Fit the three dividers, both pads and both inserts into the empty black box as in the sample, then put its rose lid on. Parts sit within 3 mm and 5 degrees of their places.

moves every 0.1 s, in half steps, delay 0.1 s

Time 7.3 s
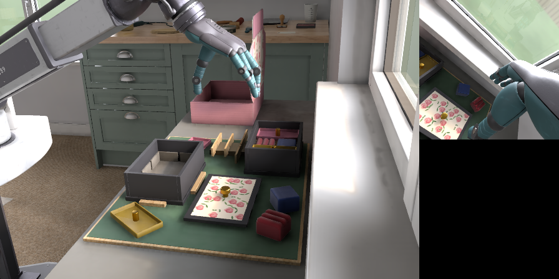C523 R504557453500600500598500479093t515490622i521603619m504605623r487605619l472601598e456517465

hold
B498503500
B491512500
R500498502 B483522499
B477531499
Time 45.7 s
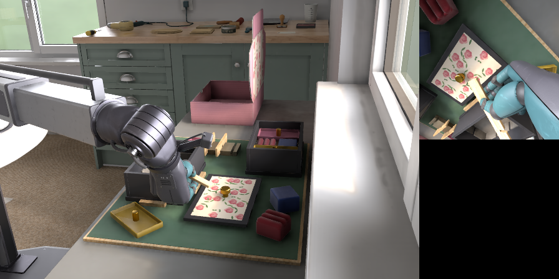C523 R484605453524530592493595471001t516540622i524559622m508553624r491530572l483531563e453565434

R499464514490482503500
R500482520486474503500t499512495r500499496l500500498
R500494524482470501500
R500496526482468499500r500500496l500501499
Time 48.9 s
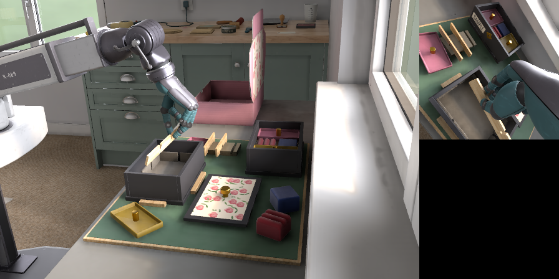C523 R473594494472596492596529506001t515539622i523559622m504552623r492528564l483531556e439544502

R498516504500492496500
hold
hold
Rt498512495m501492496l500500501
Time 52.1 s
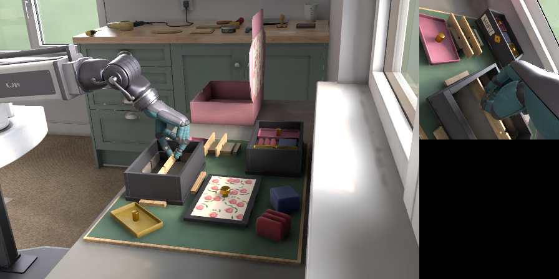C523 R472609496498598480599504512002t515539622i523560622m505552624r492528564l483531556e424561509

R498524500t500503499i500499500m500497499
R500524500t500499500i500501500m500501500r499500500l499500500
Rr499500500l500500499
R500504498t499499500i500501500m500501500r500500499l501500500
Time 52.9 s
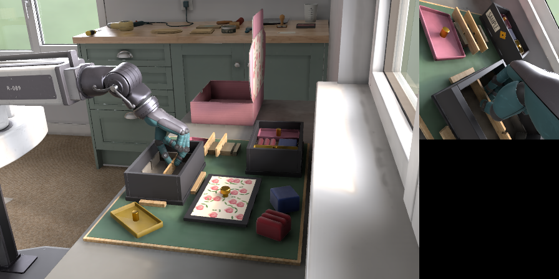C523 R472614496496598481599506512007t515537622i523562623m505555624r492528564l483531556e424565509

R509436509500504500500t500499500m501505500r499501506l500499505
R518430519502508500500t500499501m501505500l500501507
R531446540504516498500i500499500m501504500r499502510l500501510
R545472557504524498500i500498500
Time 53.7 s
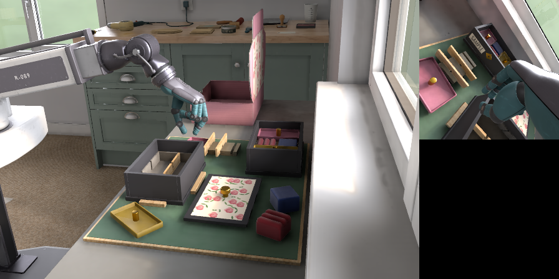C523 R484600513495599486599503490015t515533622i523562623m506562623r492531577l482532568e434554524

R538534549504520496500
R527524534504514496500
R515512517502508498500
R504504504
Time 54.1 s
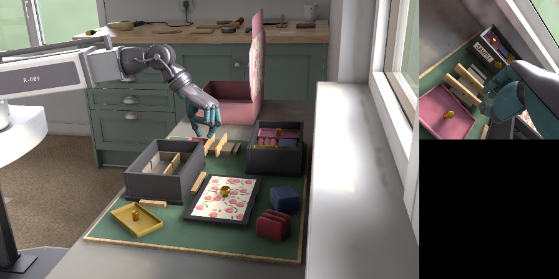C523 R492608524496599489597501475015t515533622i523562623m506562623r492532578l482532570e441560536

R500500500
hold
hold
hold
R502514496
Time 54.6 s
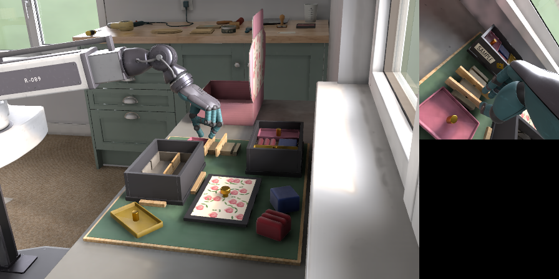C523 R492608525496599489597501474015t515533622i523562623m506562623r492532578l482532570e442561537

R502526496
R502528498
R500526498t500503500i500498500m500498500
R500518498t500506500i500495499m500494500
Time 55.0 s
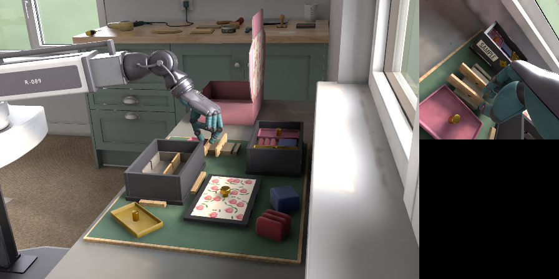C523 R493612525496599489597501474015t515533622i523562623m506562623r492532578l482532570e442564536

R500510498i500495499
Rt500506500i500496499m500494500
Rt500505500i500496499m500494500
Rt500501499i500496499m500496499
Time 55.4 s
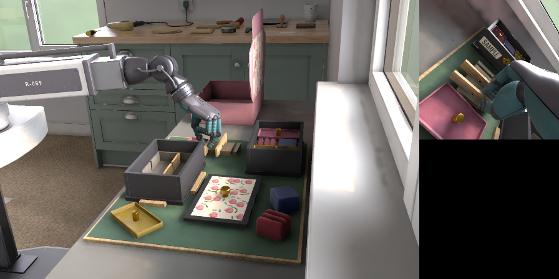C523 R493615525496599489597501474004t515538623i523557622m506557623r492532578l482532570e442566536

Rt501503498i500501500m500498499
Rt501510496i499500500m500496498r500499498l500500499
Rt502516494i499497499m500494497r500499496l501499496
Rt502517493i499494498m500492496
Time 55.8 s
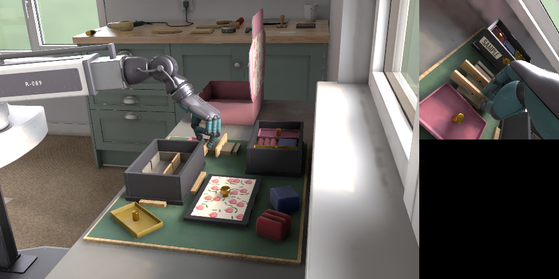C523 R493615525496599489597501474002t515539622i523557622m506555624r492531578l482532570e442566536

Ri499493498m499491495r500499496l502499496
Rr500499496l502500496
Rr500499496l501500496
R502496498i499494498r500499496l501499496
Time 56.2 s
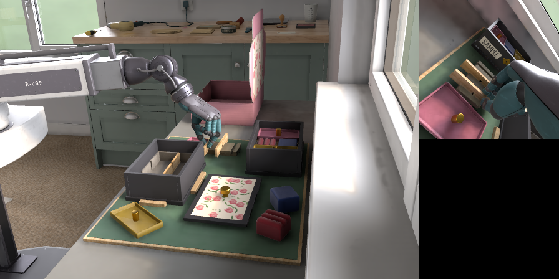C523 R492615525496599489597501474000t515540622i523556621m506555623r492530573l483531564e442566536

R502474498r500499496l500499496
R500450498r500499496l500500496
R498428494502506500500t501515494r500499496
R493418489502514502500r500500496
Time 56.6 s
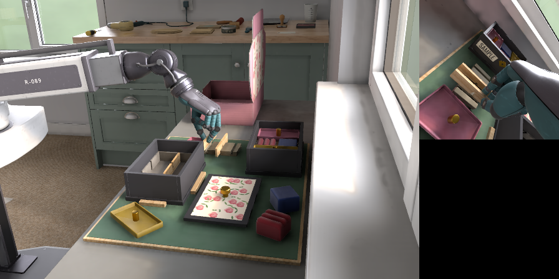C523 R493609525496599489597501474000t515540622i524556621m506555623r492529569l483531559e442561536

R486434479504524504500
R480462473504532506500r500500497l501500499
R478484472505536508500
R480496469504536506500
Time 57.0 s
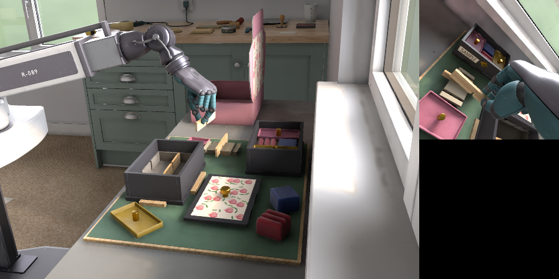C523 R489595521493599493591504458000t515540622i524556621m506555623r492529566l483531557e442550535

R480504469504536506500
R478504470506536506500
R478504470506536506500
R480504469504536506500
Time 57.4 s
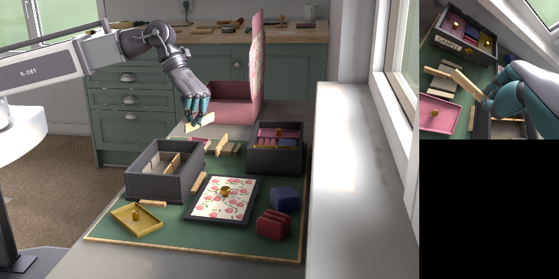C523 R484595515488599500576509435000t515540622i524556621m506555623r492528565l484531556e443548533

R480504471506536504500
R478502472506536504500
R478502470506536504500
R478502470506536504500
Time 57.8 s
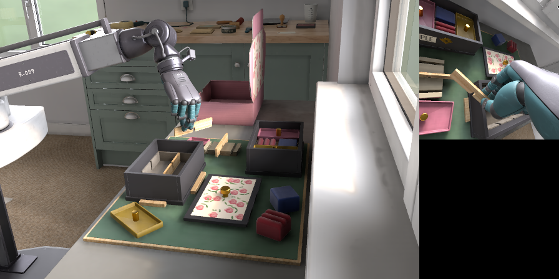C523 R479596509486599508555514418000t515540622i524556621m506555623r492528565l484531556e443548530

R478504472506536502500
R478504470508536501500
R476502470508536501500
R476502472506536502500
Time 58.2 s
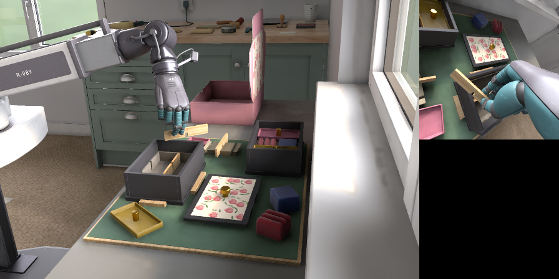C523 R474597503489598517530520407000t515540622i524556621m506555623r492528565l484531556e444547524

R476504472506536502500
R478504472508536499500
R478502470508536499500
R478502472506534500500t501514494r499501498l500500501
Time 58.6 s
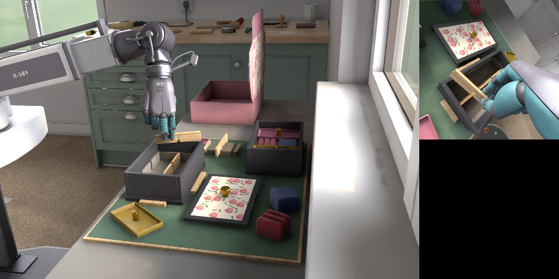C523 R469597498495597525504525403000t515540622i524556621m506555623r492528565l484531556e443547518

R482502477504526500500
R487502485504518500500
R493500492502510500500
R500500496
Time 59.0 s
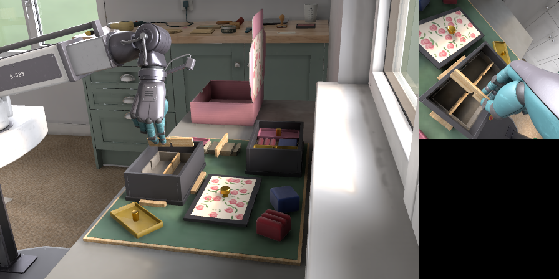C523 R465597493502596529484529406000t515540622i524556621m506555623r492529564l483531556e441547513

hold
hold
R502504498502500498500
R502508496504498496500
R500510496
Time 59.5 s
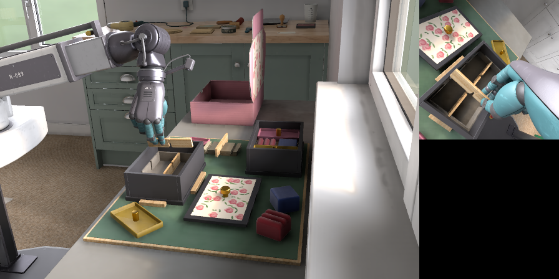C523 R464598493503595530483530406000t515540622i524556621m506555623r492529564l483531556e441547512

R498510498
R498510500
R498508500
R502510498
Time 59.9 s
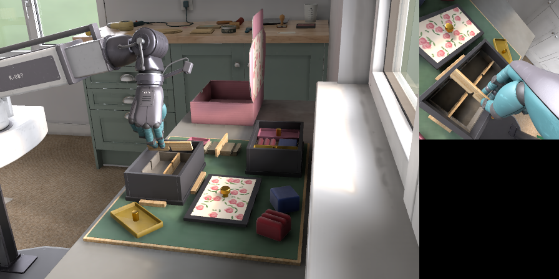C523 R464600492504595531484531406000t515540622i524556621m506555623r492529564l483531556e440549512

R504512498500500504500
R504516498503500510500
R506520498503500512500t500513495i498493498
R504522498
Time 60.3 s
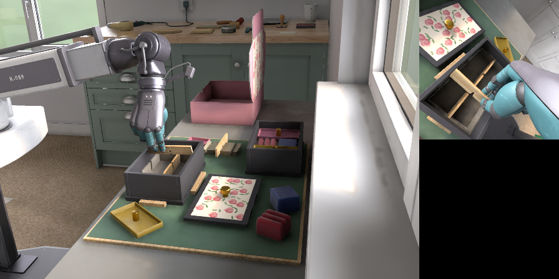C523 R464602492501595531483531406000t515540622i524556621m506555623r492529564l483531556e442551511

R502520500
R500516500
R500512498
R500508494
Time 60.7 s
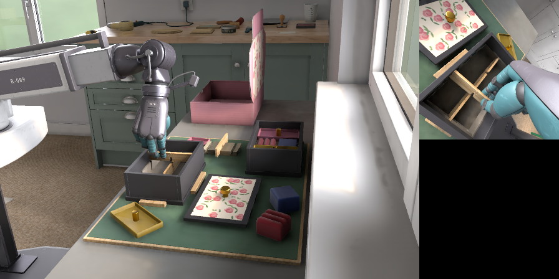C523 R465607492498595532482531407000t514540622i523555621m506555623r492529564l483531556e444554511

R502504494496500502500
R502502496488500503500
R502502500482500503500
R500500502480500506500t501515494m500493497
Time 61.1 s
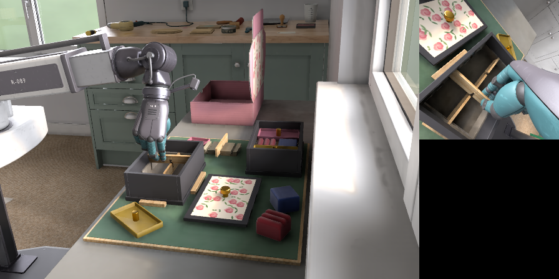C523 R464608491497596528482527406000t514540622i523555621m506554623r492529564l483531556e444556512

R502500502480500506500
R502504506474500506500
R503506510471500508500
R503506508478500506500
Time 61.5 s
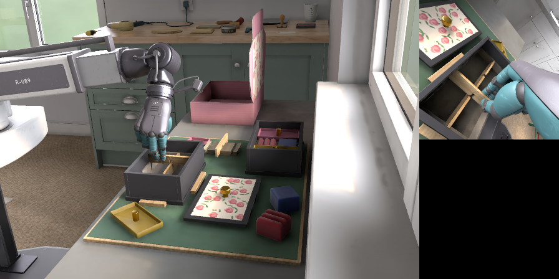C523 R465608492493599512481511402000t514540622i523555621m506555623r492529564l483531556e446558520

hold
hold
hold
R502508502496500502500
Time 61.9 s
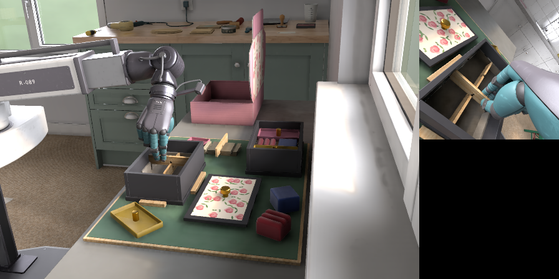C523 R465608493490600503481501402000t514540622i523555621m506555623r492529564l483531556e447561524

R502518506490500503500t501511496i500496499m500494498r500500499
R502524504t500504499i500499500m500498499
R502524500t500499500i500501500m500501500r499500500l499500500
R500516498r499500500l500500499
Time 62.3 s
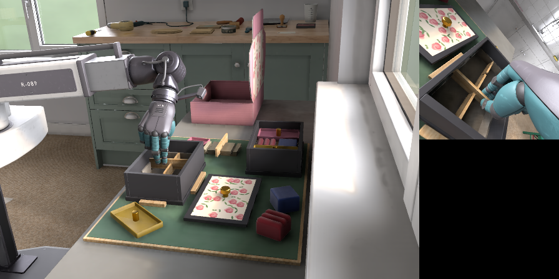C523 R465612493489599498481496402001t515539623i523556621m507555623r492529564l483531556e448564527

Rt500499499i500501500r500500499l501500500
Rm500501499r501500500l501500500
R502496500t500497500i500503501m500503500
R502474500t500495500i500505501m500506500r500500503l500500502
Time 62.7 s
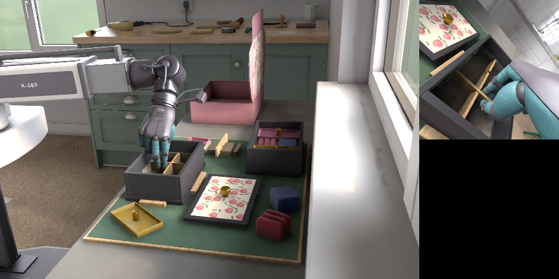C523 R465614493489599498481496402004t514537622i523557622m506556623r492529564l483531556e447566527

R502450500500498500500t500496500l500500509
R508430503500492500500m500503500r499501509l500499509
R515424509500484500500t501500500i501501500l500501509
R523442516500474500500t501500500r500501504l500501504
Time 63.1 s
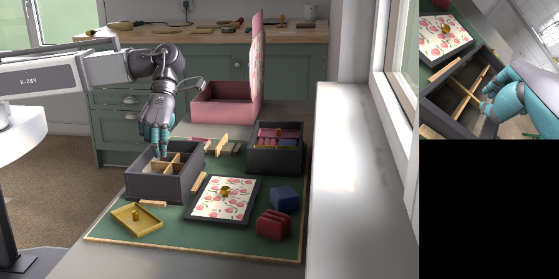C523 R466604494489599498483496401014t514533622i523562623m506562623r492529570l483530562e448558527

R528468522500466500500r500501503l500501502
R532490524500464500500r500501503l500501503
R532504524502464500500l500501504
R532508524502464500500r500501502l500501502
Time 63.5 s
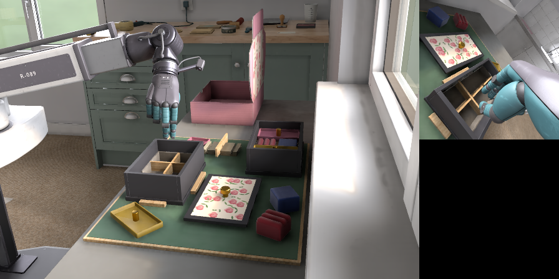C523 R471595498490599496506496400014t515533622i524562623m506562623r492530576l482531567e447551532

R530506524502464500500l500501502
R530506524502464500500
R530508524500464500500
R532508524500464500500l500500501
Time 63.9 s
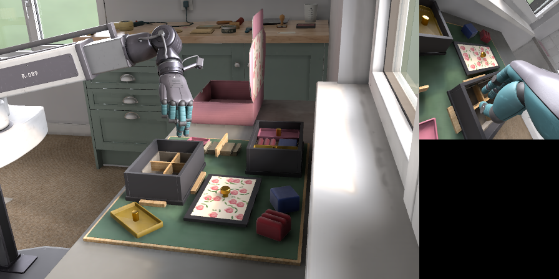C523 R478597504490599494533498406014t515533622i524562623m506562623r492531578l482532570e446552535

R532506524502464500500
R530506522502466500500
R530506522502466500500
R532506524502464500500
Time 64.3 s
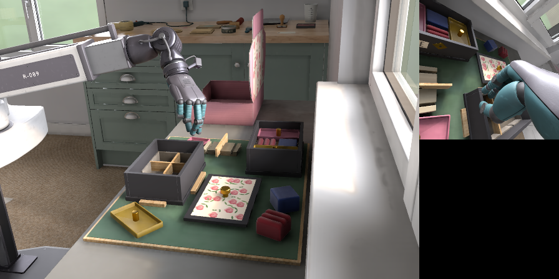C523 R485598509491599492557498418014t515533622i524562623m506562623r492531578l482532570e446553536

R532506524502464500500
R530506522502464500500
R530506522500464500500
R530506522500464500500
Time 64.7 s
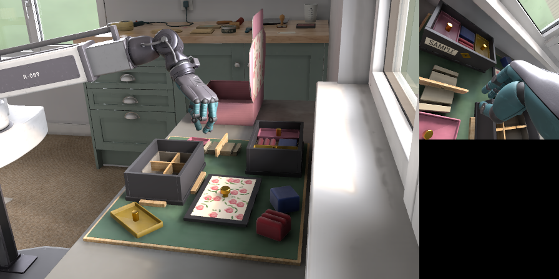C523 R491600515493599491577500437014t515533622i524562623m506562623r492531578l482532570e447554536

R530508524502464500500
R530512522502466500500
R528518520502468500500
R521530514502476500500
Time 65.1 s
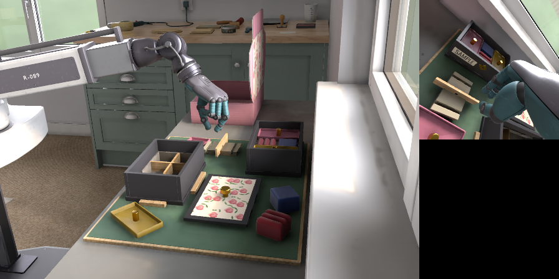C523 R498601520495599489591500460014t515533622i524562623m506562623r492531578l482532570e449555536

R513538507500486500500
R504528502
hold
hold
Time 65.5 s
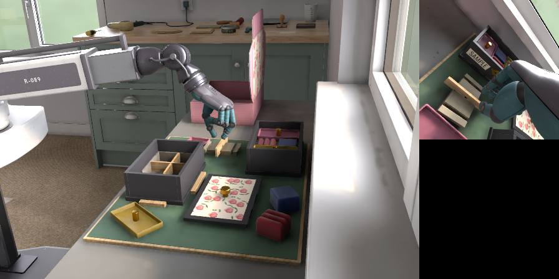C523 R501608522496599489596501471014t515533622i524562623m506562623r492531578l482532570e451560535

hold
hold
R502512498502500500500
R502526498
R500530498
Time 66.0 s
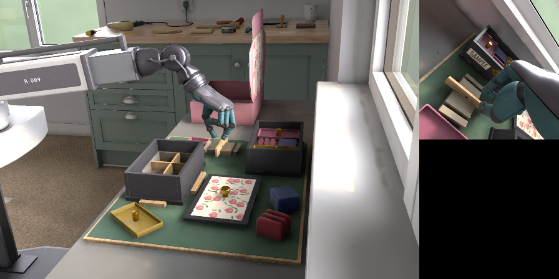C523 R501609522496599489596500471014t515533622i524562623m506562623r492531578l482532570e451561535

R500526498t500502500i500498500m500498500
R500516498t500505500i500495499m500494500
R500510498t500505500i500495499
Rt500505500i500495499m500494500
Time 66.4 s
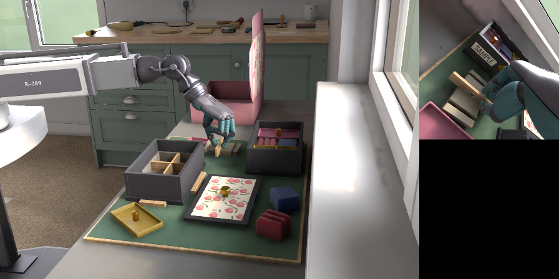C523 R501614522496599490596501471010t515535622i524560622m507560623r492531578l482532570e450566535

Rt500504500i500495499m500494500
Rt500499500i500495499m500499500
Rt501506497i499498499m499497498r500500499
Rt501513494i499497499m499495496r500499496l501499497
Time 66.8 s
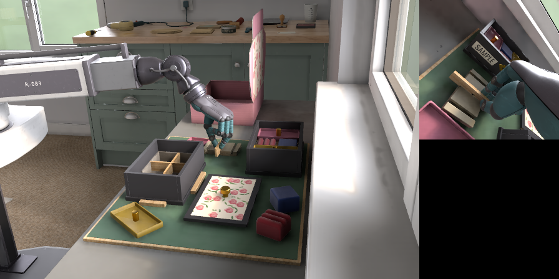C523 R501615522496599490596501471003t515537623i524555621m507555624r492531578l482532570e450566535

Rt502517493i498496499m499493496l502499496
Ri498494498r500499496
Rr500499496l502500496
Ri499493498r500499496l501499496
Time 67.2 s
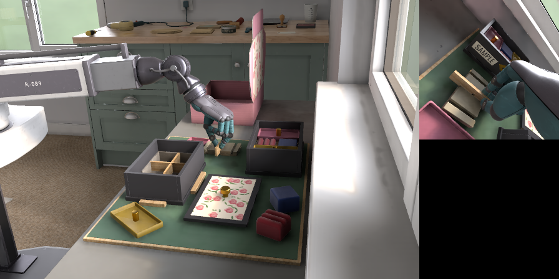C523 R501615522496599490596501471000t515540621i523555621m506555623r492530575l483531567e450566535

Rt502514494r500499496l501499496
R502496498r500499496l501499496
R500474498r500499496l501500497
R500450498500502502500r500499496l500500497
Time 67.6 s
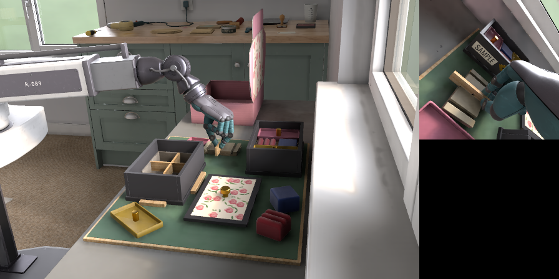C523 R501614522496599490596501471000t515539621i524555621m506555623r492529571l484530561e450566535

R495428492502508502500r500499496
R489420485502514502500
R480436473502524506500r500500497l500501499
R473460464505532508500
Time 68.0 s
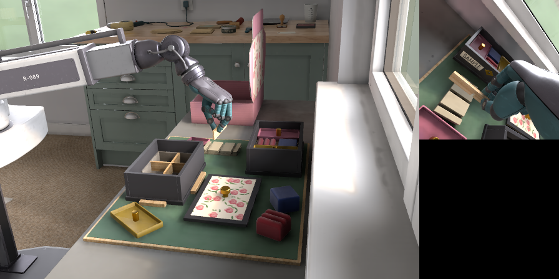C523 R500600521495599491594502466000t515539621i524555621m506555623r492528567l483530558e450554534

R469482458507536508500
R469496460506536506500t501514494r500501497l501500500
R469502460504536506500
R469504460507536508500
